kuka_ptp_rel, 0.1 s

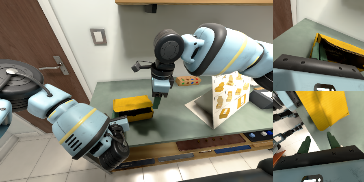R joints 129 34 -87 111 104 -95 0, 439 -117 204, 1 2 -100, 98 -21 0, 56. L joints 127 5 -131 127 23 -106 146, 482 65 87, 95 8 -31, 12 -99 9, 2. Torso joints 412. Base. Head -7 42. Camera 194 -10 485, 74 -9 -67, -12 -99 0

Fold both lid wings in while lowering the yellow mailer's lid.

R: PTP_REL {A1 -0.88, A2 -3.66, A3 0.27, A4 -0.42, A5 -0.43, A6 0.41, A7 -1.50}
L: PTP_REL {A1 -0.03, A2 0.00, A3 -0.03, A4 -0.05, A5 -0.02, A6 0.05, A7 0.00}
L: GRIP(0.0)
